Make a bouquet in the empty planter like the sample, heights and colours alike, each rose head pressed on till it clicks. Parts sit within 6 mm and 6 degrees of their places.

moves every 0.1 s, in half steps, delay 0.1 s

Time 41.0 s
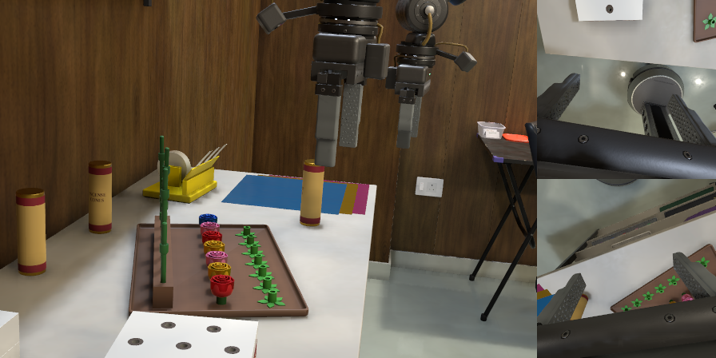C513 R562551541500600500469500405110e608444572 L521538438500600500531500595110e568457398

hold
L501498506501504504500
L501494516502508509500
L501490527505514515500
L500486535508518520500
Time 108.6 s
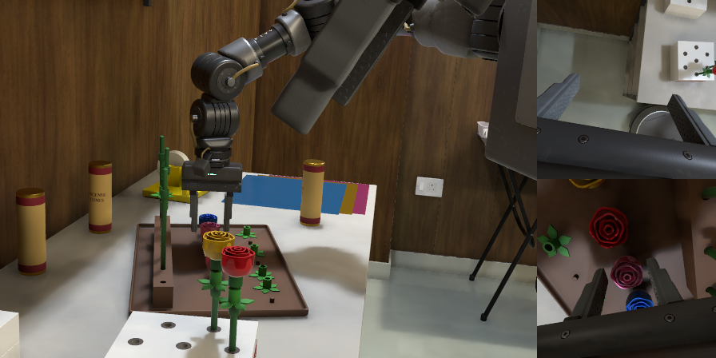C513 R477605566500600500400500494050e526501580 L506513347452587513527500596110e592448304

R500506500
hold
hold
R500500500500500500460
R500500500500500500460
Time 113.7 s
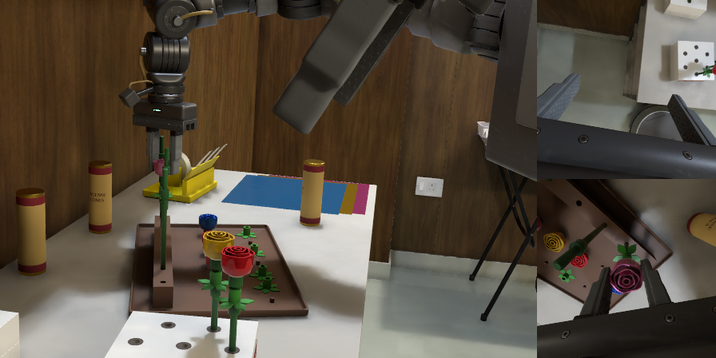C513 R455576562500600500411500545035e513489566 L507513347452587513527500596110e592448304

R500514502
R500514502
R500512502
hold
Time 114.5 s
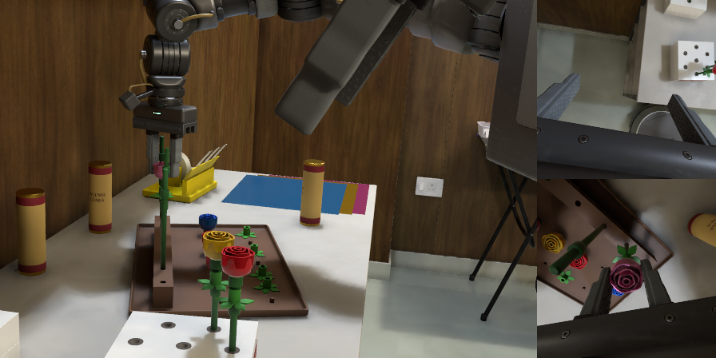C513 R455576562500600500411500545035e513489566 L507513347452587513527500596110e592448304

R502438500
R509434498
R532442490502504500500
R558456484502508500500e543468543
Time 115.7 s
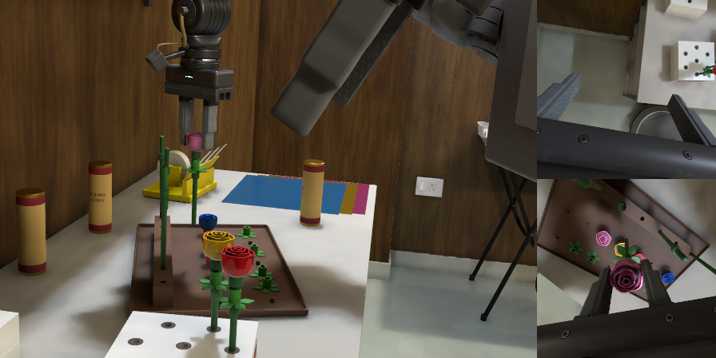C513 R473557528499600501420499559035e518473567 L506513347452587513526500596110e592448304

R513486388498512500500e462468430
R507476387500512500500e464456420
R503468385500512500500e467460416
R503472385498512500500e467474416
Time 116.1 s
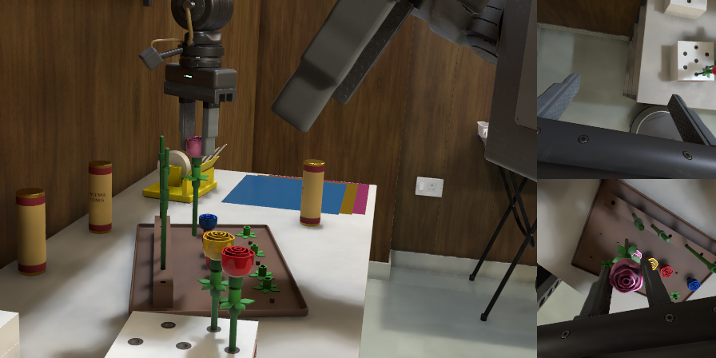C513 R475553506499600501425499566035e511466552 L506513347452587513526500596110e592448304

R503484387498514500500
R503492387498514500500
R505496385500512500500
R507494385500512500500e483478397
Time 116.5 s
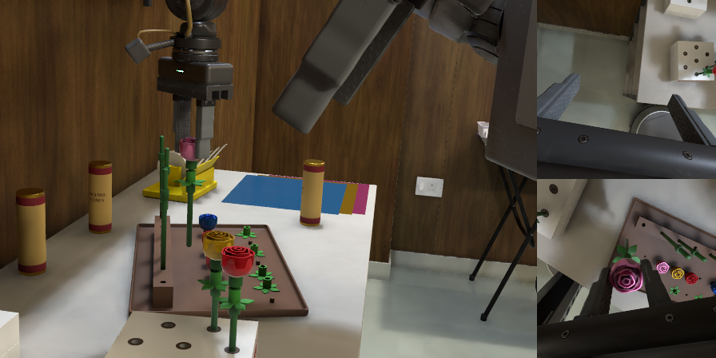C513 R475551483500600500431500573035e504464534 L506513347452587513526500596110e592448304

R501492384500512500500e490476392
R495488387500512500500e492486393
R493488387498512500500e493498395
R497490385498514502500
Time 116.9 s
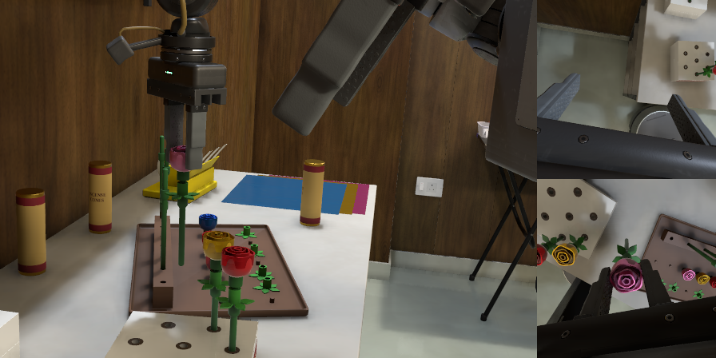C513 R475549459500600500438500578035e502461512 L507513347452587513526500596110e592448304

R509488388500514502500
R521482388500512500500
R533480388500512500500
R538488393500512500500e528488406
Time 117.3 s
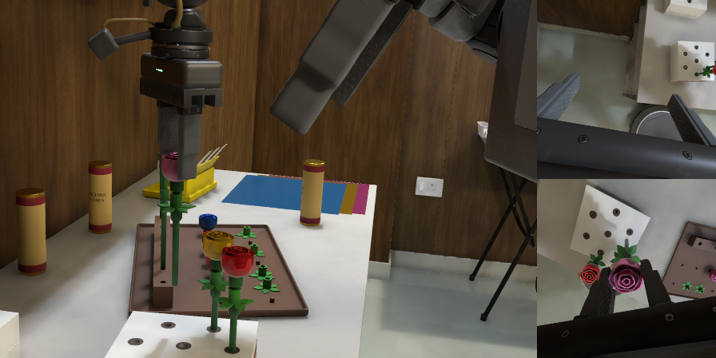C513 R478546436500600500446500584035e503461491 L506513347452587513526500596110e592448304

R546506405500512502500e526494415
R550522420500512502500e519510430
R546540439498510500500e505530452
R536548458498508500500
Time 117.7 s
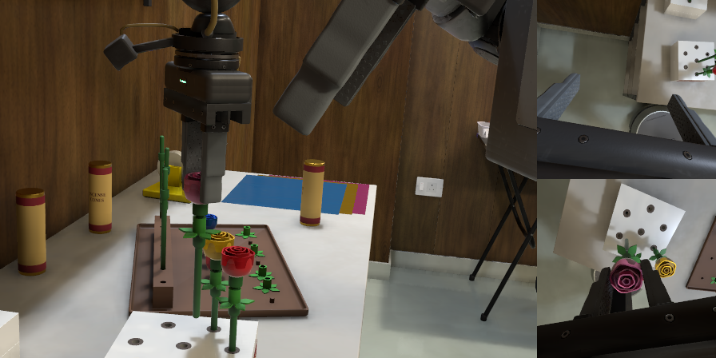C513 R487549419500600500453499588035e507463476 L507513347452587513526500596110e592448304

R520548479
R507540493
R500522502
hold
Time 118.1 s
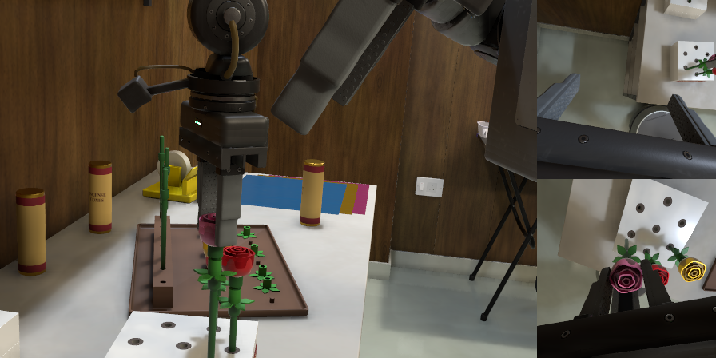C513 R489557416500600500454500589035e506468473 L506513347452587513527500596110e592448304

hold
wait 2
R497500504
R493502505
R490504508
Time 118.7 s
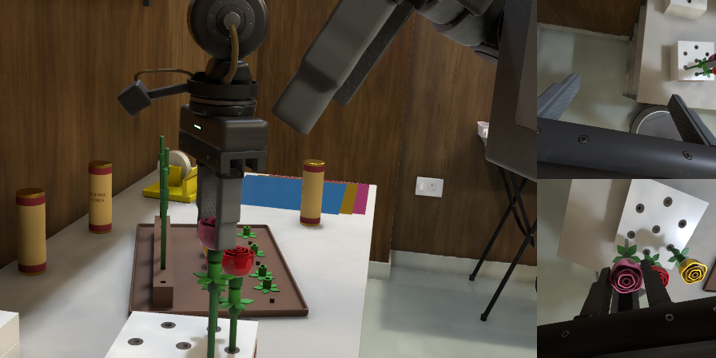C513 R489557417500600500454500589035e505468474 L506513347452587513527500596110e592448304

R490504508
R491504506
R493506505
R495510503
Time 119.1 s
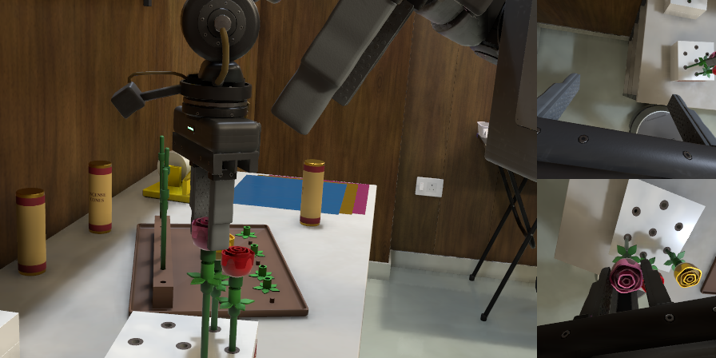C513 R487558418500600500454500589035e505469475 L506513347452587513527500596110e592448304

R500512502
R500512500
R500512500
R500512500
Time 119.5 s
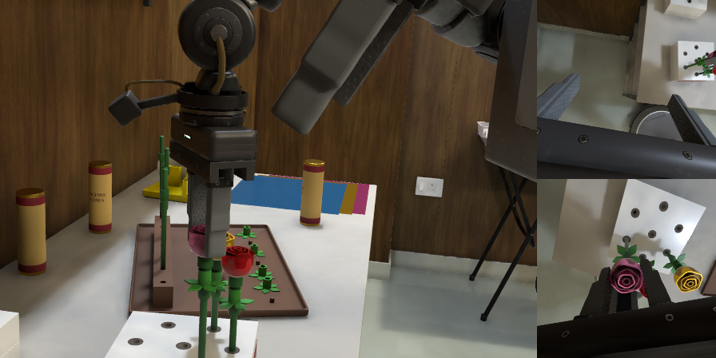C513 R487561418500600500454500589035e504471474 L506513347452587513527500596110e592448304

R500512500
R500512500
R500512500
R500512502500500498500
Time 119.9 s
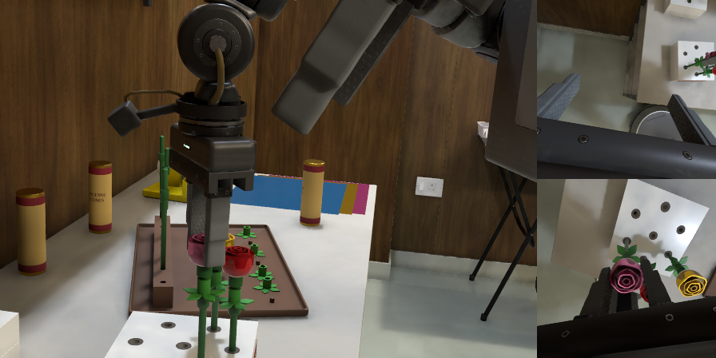C513 R487563418500600500454500589035e504472474 L506513347452587513527500596110e592448304

R500512502
R500512500
R500510500
R502510500
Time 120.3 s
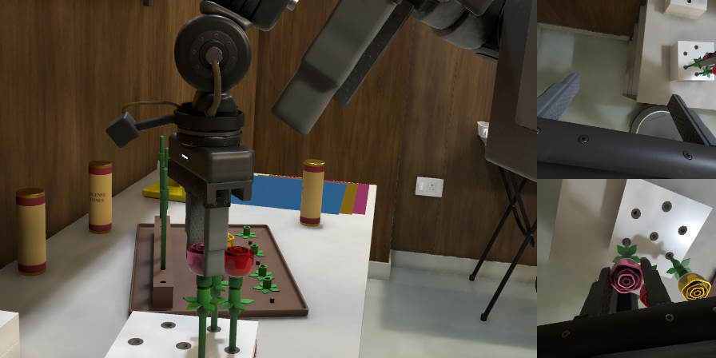C513 R486566418501600500454500589035e503474474 L506513347452587513527500596110e592448304

R502512500
R500512500
R500512500
R500510500
